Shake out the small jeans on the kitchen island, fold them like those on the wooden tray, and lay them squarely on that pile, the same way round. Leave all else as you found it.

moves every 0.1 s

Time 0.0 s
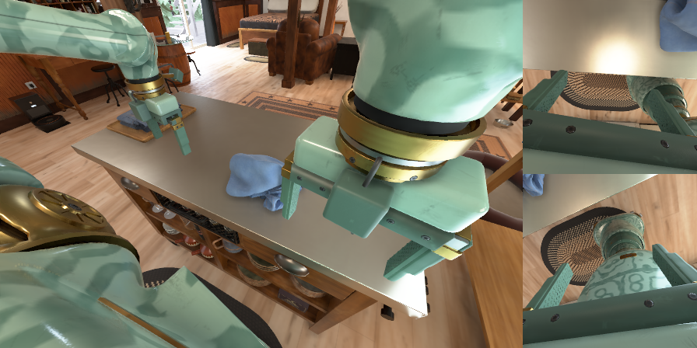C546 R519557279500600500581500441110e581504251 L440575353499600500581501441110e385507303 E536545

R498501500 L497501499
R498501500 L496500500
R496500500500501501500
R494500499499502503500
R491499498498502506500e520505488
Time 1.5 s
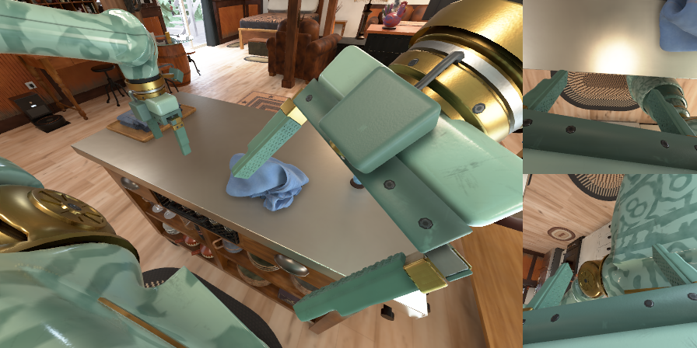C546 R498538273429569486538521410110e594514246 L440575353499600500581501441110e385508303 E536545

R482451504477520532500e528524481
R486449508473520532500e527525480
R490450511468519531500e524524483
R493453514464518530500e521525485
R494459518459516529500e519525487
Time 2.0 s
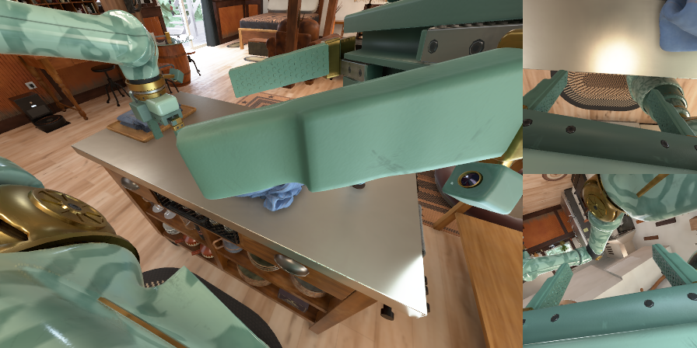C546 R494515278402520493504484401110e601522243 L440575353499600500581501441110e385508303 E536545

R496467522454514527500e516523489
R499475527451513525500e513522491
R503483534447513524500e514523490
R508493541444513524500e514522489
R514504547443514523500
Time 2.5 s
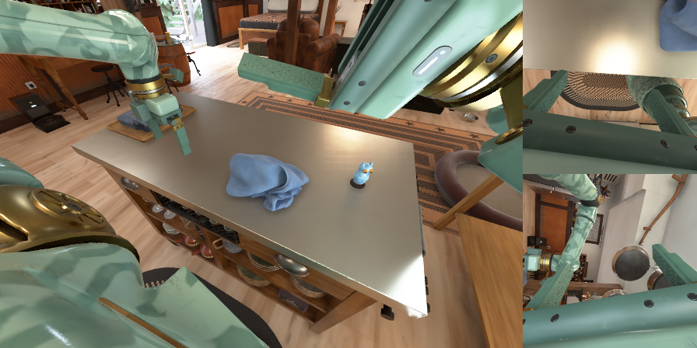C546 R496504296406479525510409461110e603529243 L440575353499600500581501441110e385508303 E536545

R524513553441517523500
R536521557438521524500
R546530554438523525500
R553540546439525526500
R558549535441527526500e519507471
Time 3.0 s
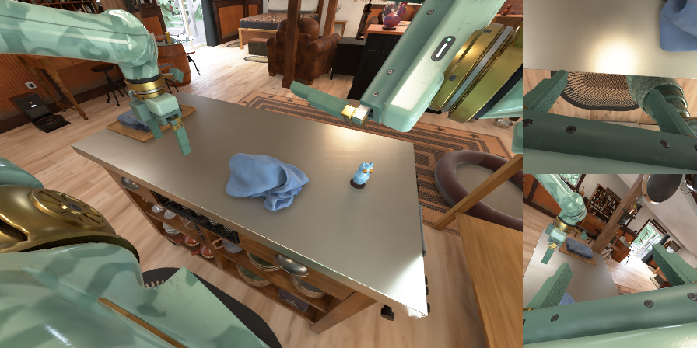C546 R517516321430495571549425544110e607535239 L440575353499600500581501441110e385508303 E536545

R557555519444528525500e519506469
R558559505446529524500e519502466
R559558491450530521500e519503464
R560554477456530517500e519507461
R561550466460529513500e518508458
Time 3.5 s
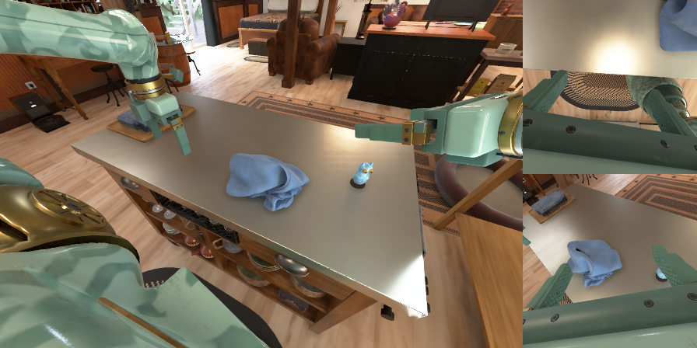C546 R552547319467552579594506535110e613537228 L440575353499600500581501441110e385508303 E536545

R562545456463528510500e517509454
R557538449466525508500e515511453
R551533445469523506500e512510454
R546528442471522504500e509509456
R540522441473520502500e507508458
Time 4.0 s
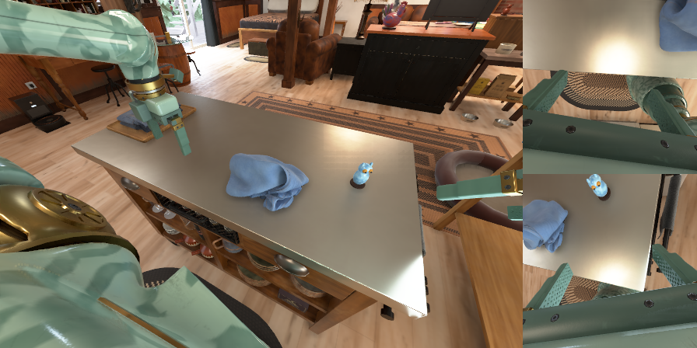C546 R579563295486584552596524488110e619540209 L440575353499600500581501441110e385508303 E536545

R535518442475517502500e505508459
R530513445478515501500e503507461
R526509448481513500500e501506464
R522506452483511499500e500506466
R520504457485510498500e499505469
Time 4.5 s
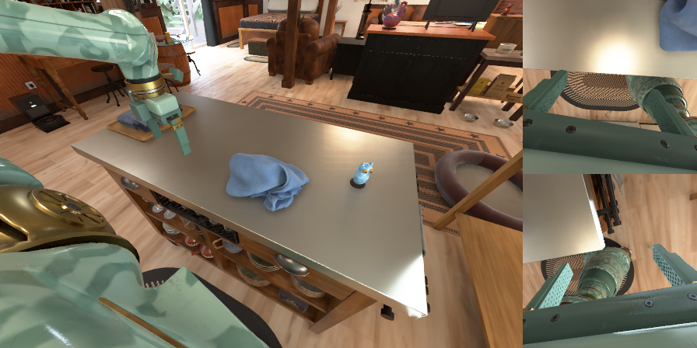C546 R596570265494598519587514454110e620542193 L440575353499600500581501441110e385508303 E536545

R517502462487509498500e498504472
R514501467489507498500e498505475
R512500472491505498500e497503478
R510499477493504498500e497503480
R507499481495504498500e497504482
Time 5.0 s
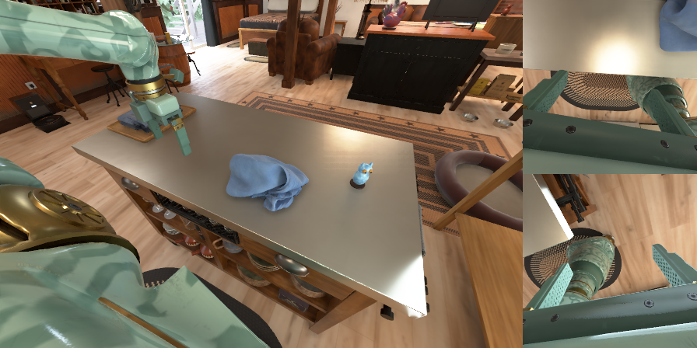C546 R604570250498600505582504444110e620542184 L440575353499600500581501441110e385508303 E536545

R504500485496503499500e498506484
R503499490497502499500
R501498494498501499500
R499498497
hold
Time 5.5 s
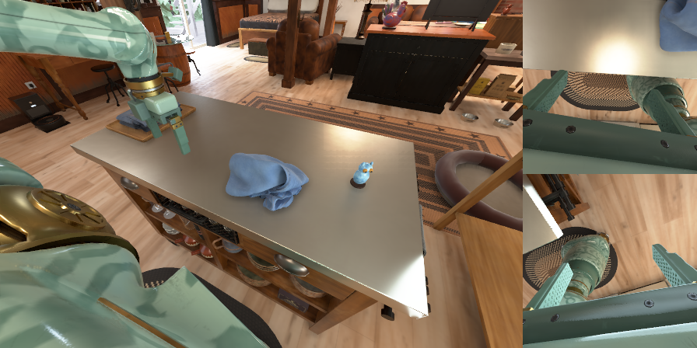C545 R606569245500600500581500441110e619541180 L440574353499600500581501441110e385507303 E536545

hold
hold
hold
R497499501
R496499501
R495499501
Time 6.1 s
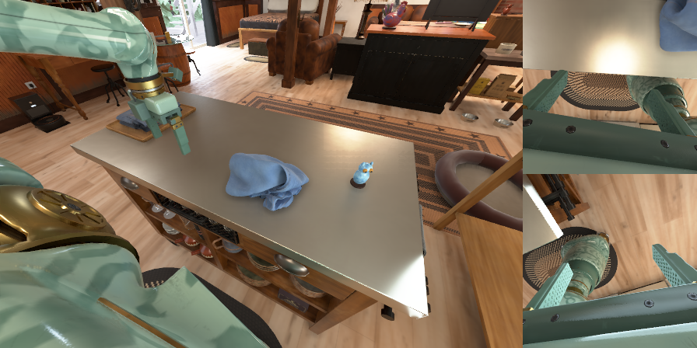C545 R606569245500600500581500441110e619541180 L440574353499600500581501441110e385507303 E536545

R496499501
hold
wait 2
B500504501
B499510502
B498517503
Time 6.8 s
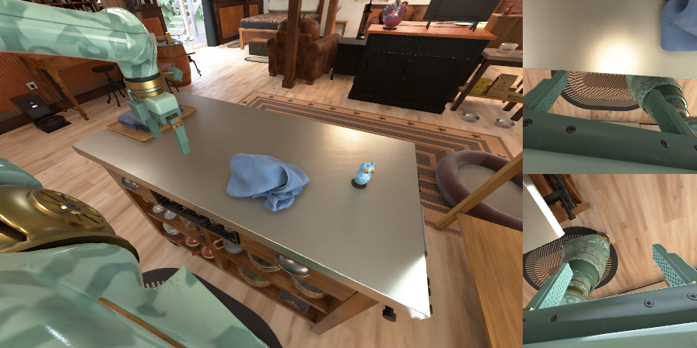C545 R606569245500600500581500441110e618541181 L440574353499600501581501441110e385507303 E536545

B497523504
B496529506
B496534507
B495539508
B495543508
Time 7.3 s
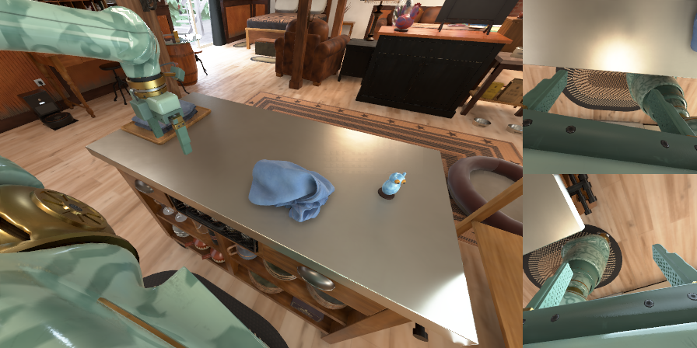C546 R608569245500600500581500441110e622542179 L442574352499600500581501441110e389507303 E536545

B494548509
L502501499 B494552510
B493554511
B493555512
B493557512
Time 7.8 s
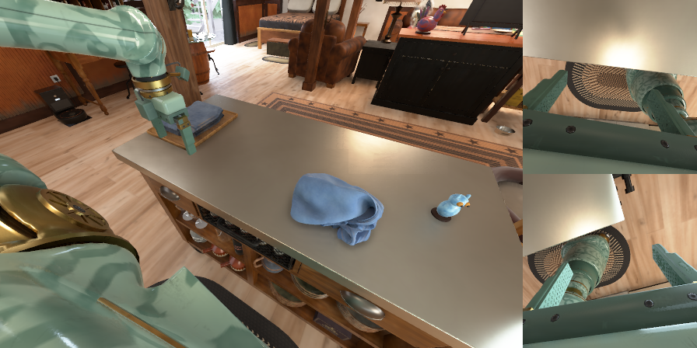C546 R611570245500600500581500441110e624543178 L445575352499600500581501441110e393506304 E536545

B494558512
B493559512
B493558512
B493556511
B494554510
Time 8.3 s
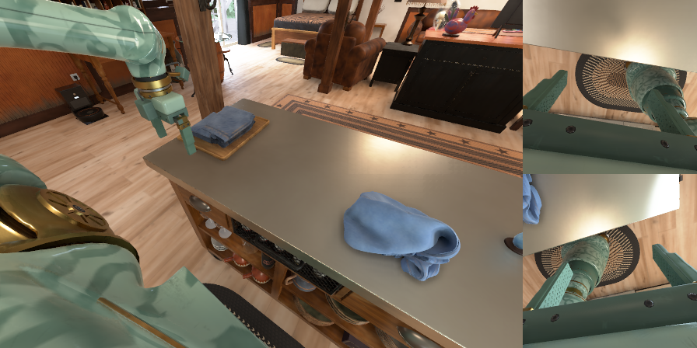C546 R611569244500600500581500441110e624543178 L445575352500600500581501441110e393507304 E536545

B494551510
B494548510
B494544509
B495540508
B496534507
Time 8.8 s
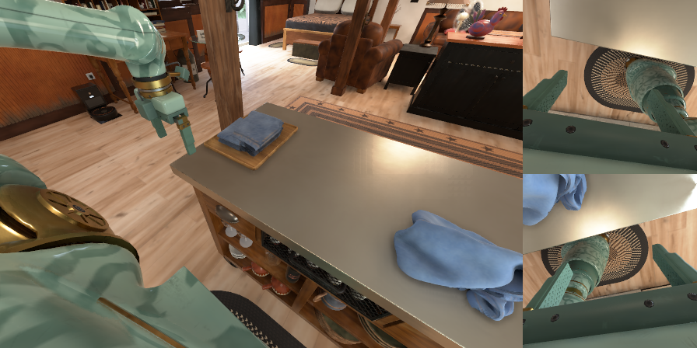C546 R611569245500600500581500441110e624543178 L445575352500600500581501441110e393507304 E536545

L501501500 B497529506
B498523504
B498517503
B498510502
B499504501
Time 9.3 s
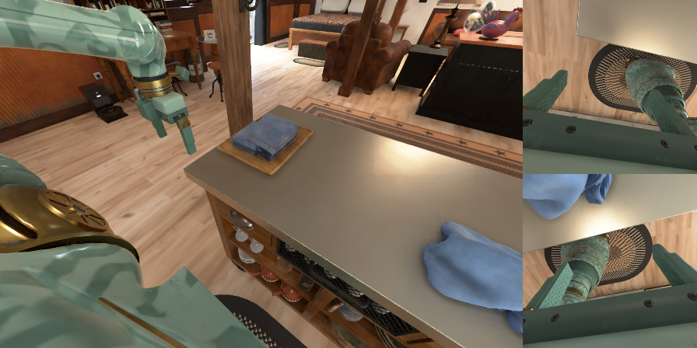C546 R611569244500600500581500441110e625543178 L445575352500600500581500441110e393507304 E536545

hold
hold
hold
hold
E498500
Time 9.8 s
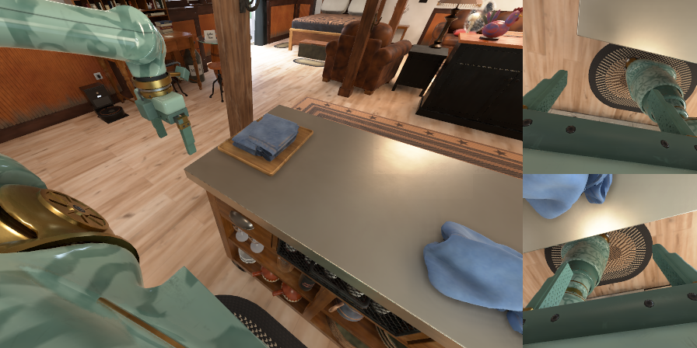C546 R611569245500600500581500441110e624543178 L445575352499600500581501441110e393507304 E536545

E483498
E458495
E438492
E437492
E455495
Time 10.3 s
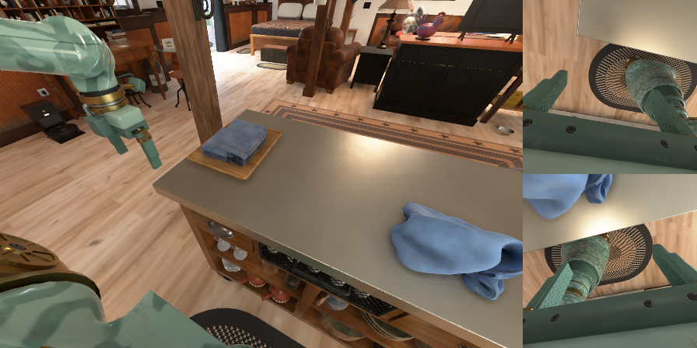C544 R606570266500600500591500458110e632544204 L422575338499600500591501458110e381507281 E525544

hold
hold
hold
hold
hold
hold
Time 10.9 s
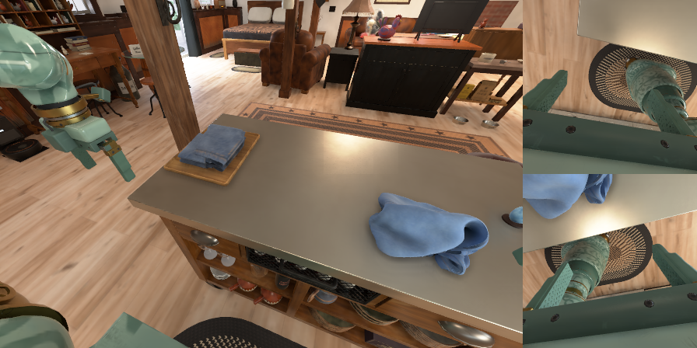C544 R603570275500600500594500466110e634544215 L413575331499600500594501466110e377507271 E520543

L510502515503501499500
L520503530505501498500
L525504538506502497500
L526503539507502496500
L525503538508502497500
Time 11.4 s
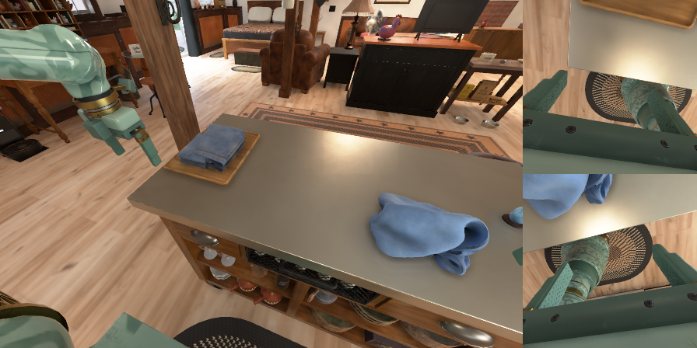C544 R603570275500600500594500466110e634544215 L424576347504600509593500463110e380510283 E520543

L525503538508501497500
L525502538507501497500
L525502539507502496500
L525502539508502496500
L525502539508502497500
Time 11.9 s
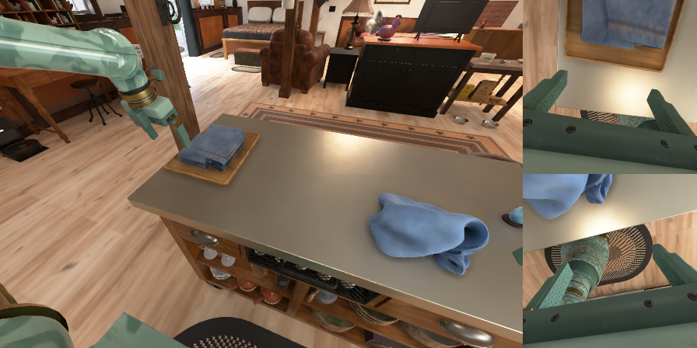C544 R603570275500600500594500466110e634544215 L437577368509597521592499461110e391508297 E520543

L525502538508502497500
L524502535507502497500
L515502523505501498500
L505501509
hold
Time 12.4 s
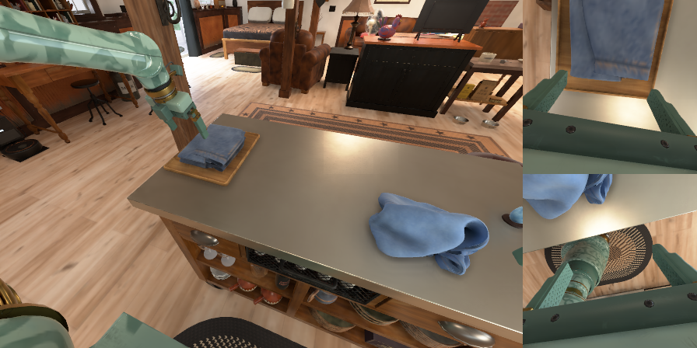C544 R603570275500600500594500466110e634544215 L445578379513595528591500459110e400509305 E520543

hold
hold
hold
hold
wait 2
R501508506500499500500 L509501485498502501500
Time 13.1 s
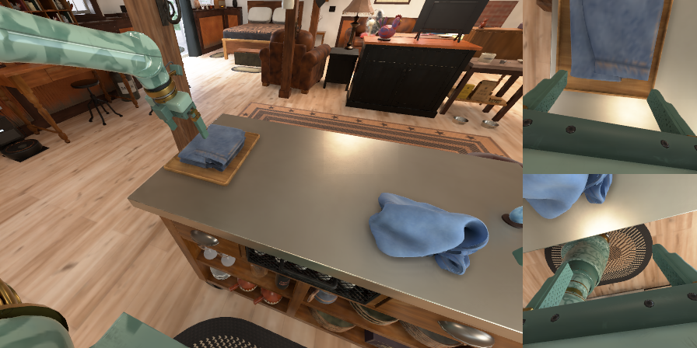C544 R603570275500600500594500466110e634544215 L445578379513595528591500458110e400509305 E520543

R503515512500497500500e500502506 L519500470495505503500
R504518514500496500500e499499508 L523499464494506504500
R504517514501497500500e499500507 L524499464494506504500
R503517514501497500500 L523499464494506504500e507489497
R503517514500497500500 L523499463493506504500e505495499
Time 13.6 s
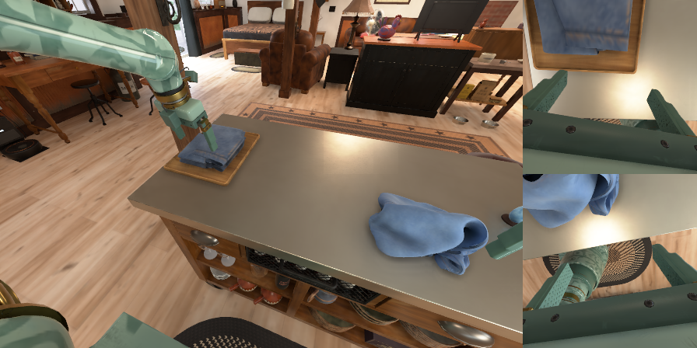C544 R604578282500600500596500471110e634546219 L456577363509598518587501450110e403503303 E520543

R503517515500496500500 L523500464493506504500e505497501
R504517515501497500500 L523500464493506503500e506497502
R504517514501497500500 L523499464493506503500e508496503
R504517514501497499500 L522499464494506504500e509498505
R503517515500496499500 L523499464494506504500e510501507
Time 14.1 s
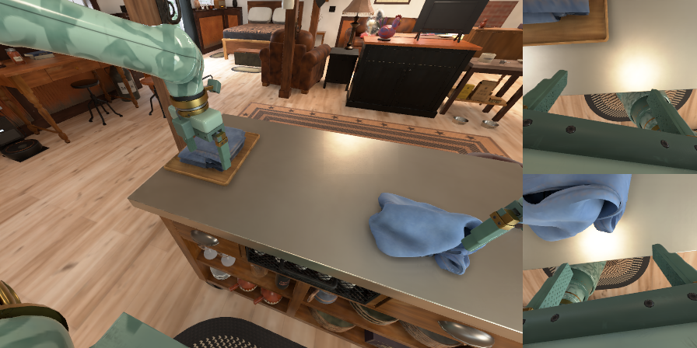C544 R606587290500600500597500477110e633552225 L468576344503600506581501441110e407502305 E520543

R503516513500497500500 L521499467494506503500e509503508
R502510508 L513500479495504502500e506502505
hold
hold
R499501500
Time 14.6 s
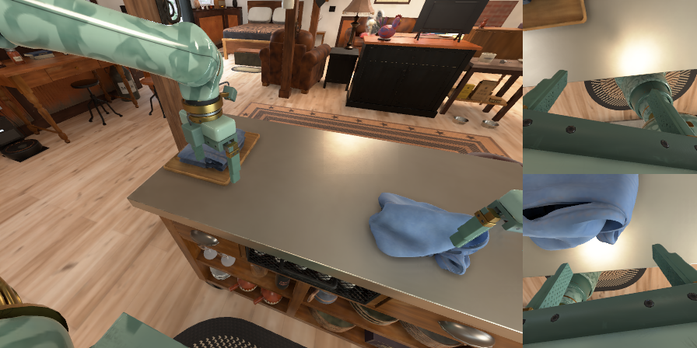C544 R607590293500600500598500480110e632554227 L474575335500600500577500436110e409503308 E520543

L500501499 E498500
L500501499 E482501
R500501499 E453503
E418505
E389507
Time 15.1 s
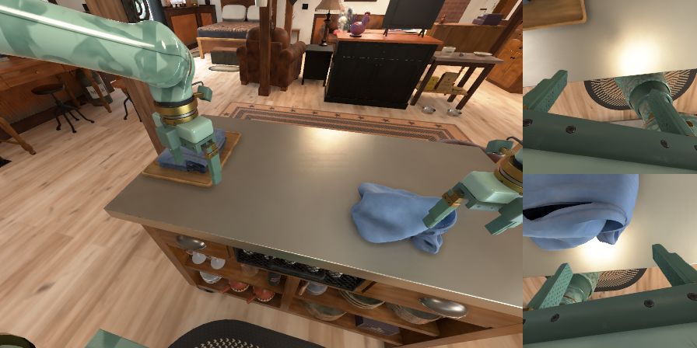C544 R596590309500600500600500495110e631554247 L459575330500600500586500449110e399502293 E511544

E373507
E375507
E394506
E428504
hold
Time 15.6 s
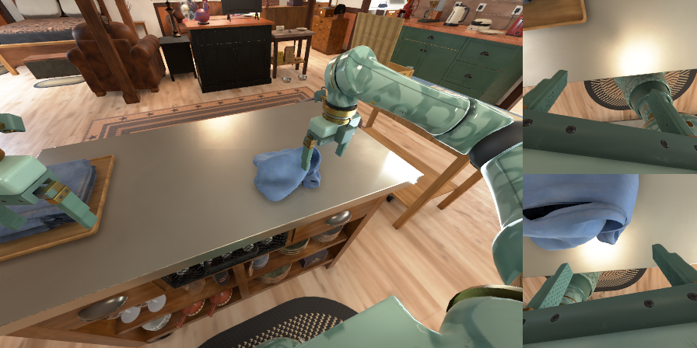C546 R541590349500600500587500549110e603554315 L413575293500600500600500502110e382502231 E479545

hold
hold
hold
hold
hold
R502510502500500500484
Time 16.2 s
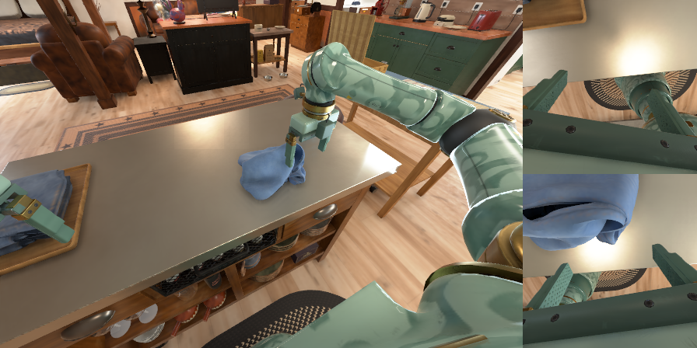C546 R530590352500600500583500556110e595554324 L408575285500600500599500511110e382502220 E474546

R503519504500501500468
R504523504500502500500
R504522504501503500484
R504522504501503500500
R504523504
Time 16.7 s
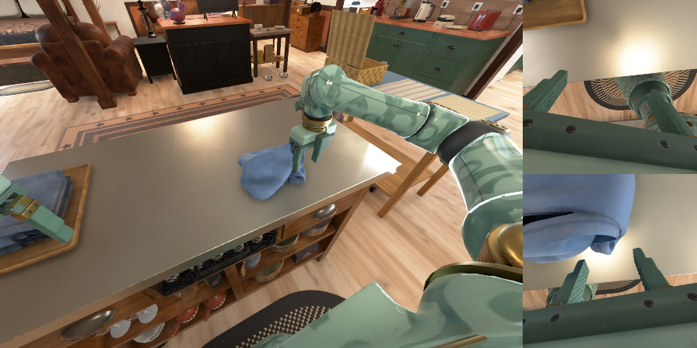C546 R531599354500600500584500554062e596559322 L408575285500600500599500511110e382502220 E474546

R502522503500501500500
R501520501
R500520500
R500520500
R500520500
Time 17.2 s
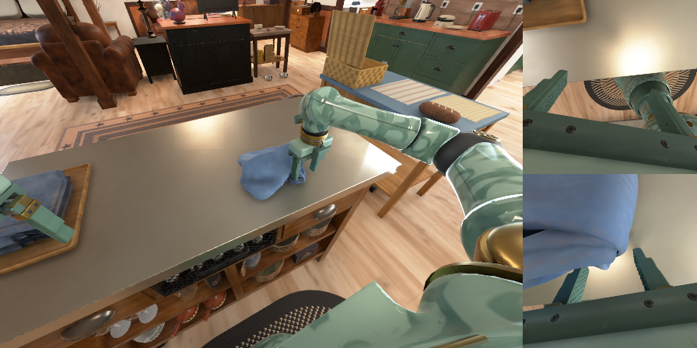C546 R532610355500600500585500552062e596563321 L408575285500600500599500511110e382502220 E474546

R500518500
R500512500
R500505499
hold
hold
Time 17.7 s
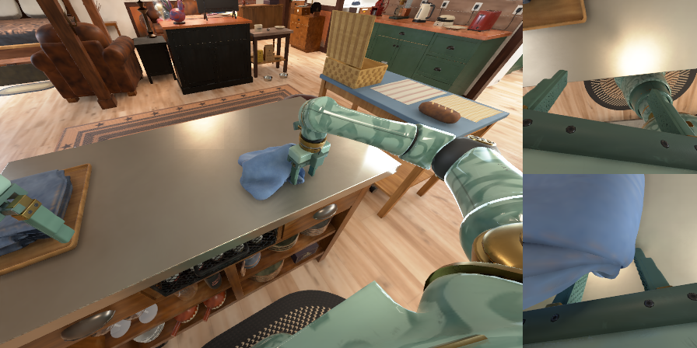C546 R532615355499600500585500552062e597565320 L408575285500600500599500511110e382502220 E474546

hold
R501503500500500499488
R501502500500500499475
hold
R501502500500500500497
R501502500500500500490
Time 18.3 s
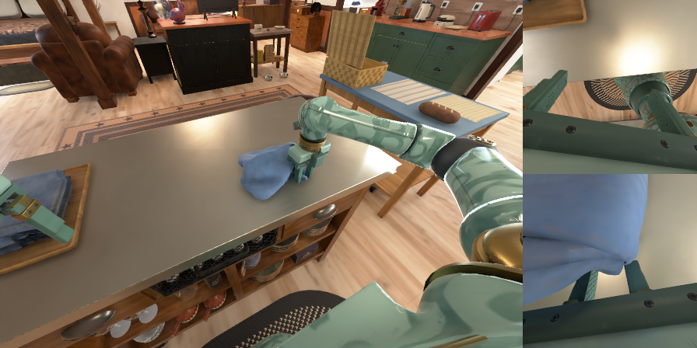C546 R532615355500600500585500553034e597565320 L408575285500600500599500511110e382502220 E474546

R501503500500500500490
R501502500501500499495
hold
hold
hold
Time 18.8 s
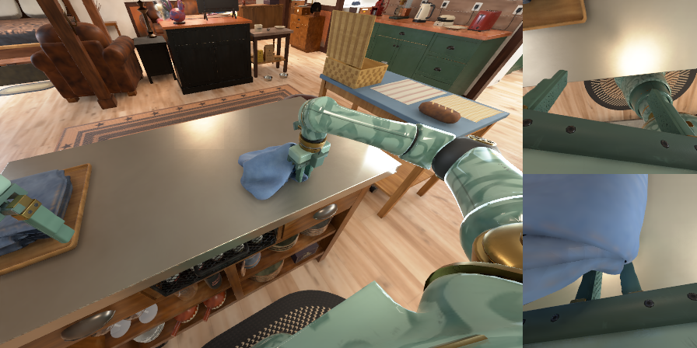C546 R532615355500600500585500553023e597565320 L408575285500600500599500511110e382502220 E474546

R501503500500500500490
R501503500500500500490
R501502500500501500497
hold
R501503500500500499497
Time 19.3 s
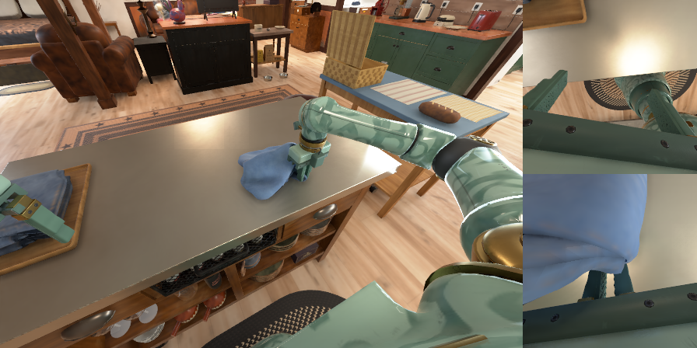C546 R532615355499600500585500552011e597565320 L408575285500600500599500511110e382502220 E474546

hold
hold
hold
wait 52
R496490499499499500500
R492478498
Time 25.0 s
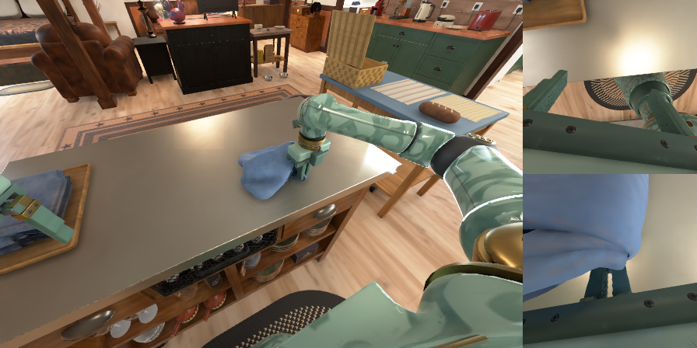C546 R531612354500600500585500553008e596565321 L408575285500600500599500511110e382502220 E474546

R490470499500499500500
R490469498500498500500
R489469498500498500500
R489470498500498500500
R490471499500498500500
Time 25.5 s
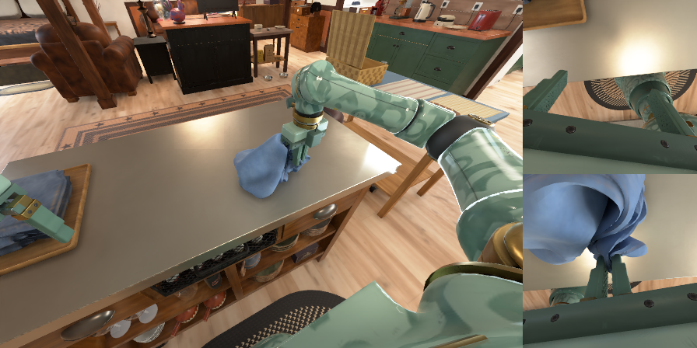C546 R526597354500600500583500555008e592557325 L408575285500600500599500511110e382502220 E474546

R490470499
R490470499500498500500
R489471499
R489470499500498500500
R489470498
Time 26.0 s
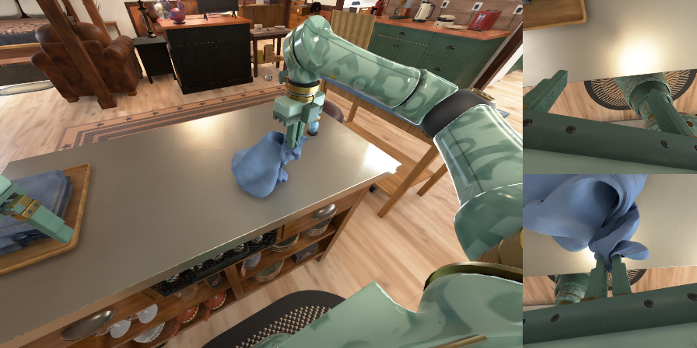C546 R520579354500600500581500558008e586547329 L408575285500600500599500511110e382502220 E474546

R490470498500498500500
R490473499
R494483499
hold
hold
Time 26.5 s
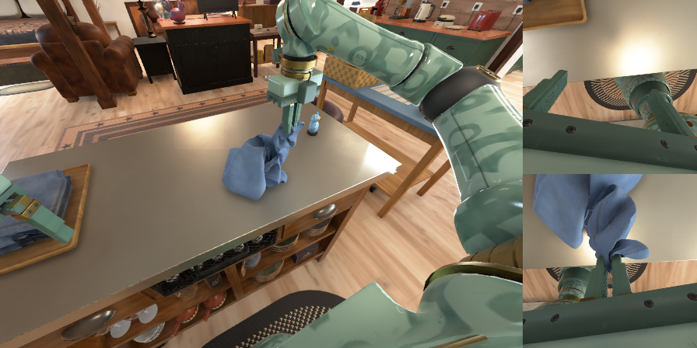C546 R516569353500600500581499559008e582539331 L408575285500600500599500511110e382502220 E474546

hold
hold
hold
R501502501
R502503501
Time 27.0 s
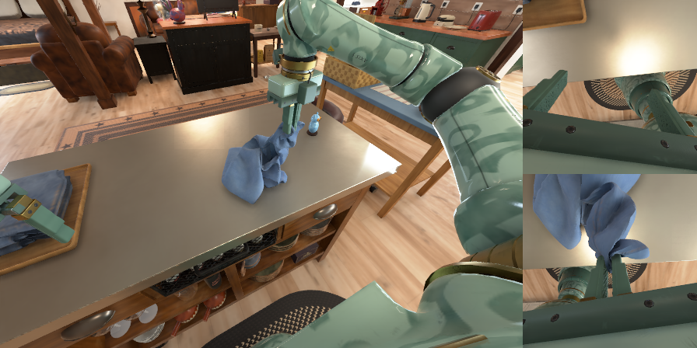C546 R517570354500600500581500559008e582540331 L408575285500600500599500511110e382502220 E474546

hold
hold
hold
R487491498503498504500
R474481496507496507500
R467476494509495508500
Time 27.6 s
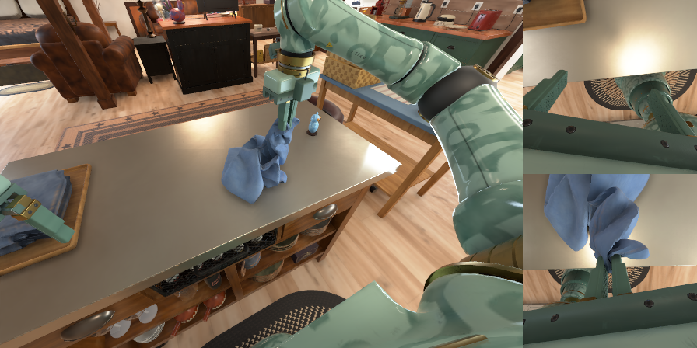C546 R513567353497600503580501561008e580539331 L408575285500600500599500511110e382502220 E474546

R467476493510495508500
R467476494510495508500
R467477494509495508500
R467477495509495508500
R468476495509495508500
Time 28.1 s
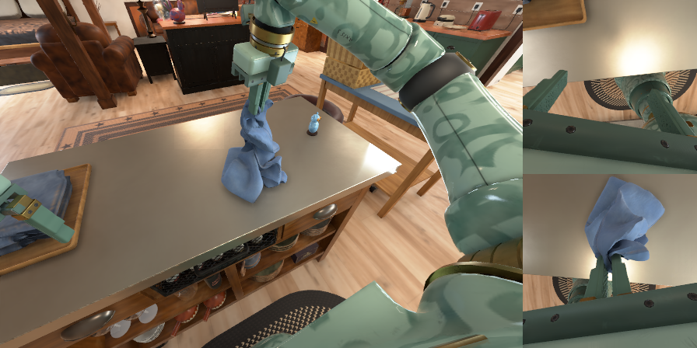C546 R494553350481596520573500568008e570535333 L408575285500600500599500511110e382502220 E474546

R468475494509495509500
R470478494508496508500e479495502
R480486496506497505500e485497501
Re494498500
R500500499500500501500
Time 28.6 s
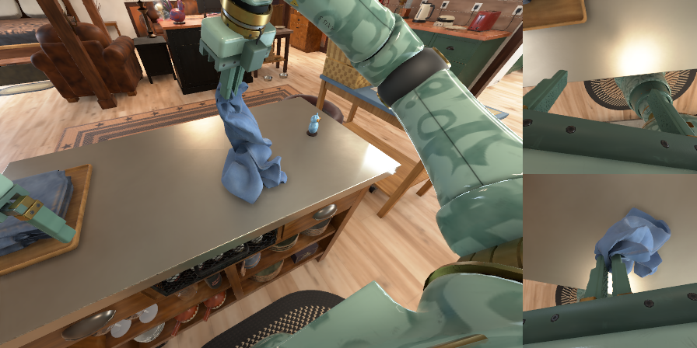C546 R482545349470591529569499573008e562534335 L408575286500600500599500511110e382502220 E474546

hold
hold
hold
R501498499 L500498499
R501494499e504484497 L501494499e507486497
